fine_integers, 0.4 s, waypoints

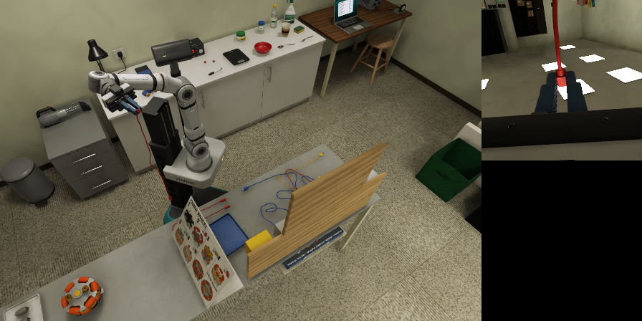R 67 -353 779, 93 -35 -5, 35 94 1, 11. Base. Camera 675 -973 1481, -21 59 -78, 95 33 -1
6694,-35276,77923,3005,16029,-2712,1071,0,0,0

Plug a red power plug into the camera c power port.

17437,-27179,78211,813,16283,-555,0,-5,-1,0
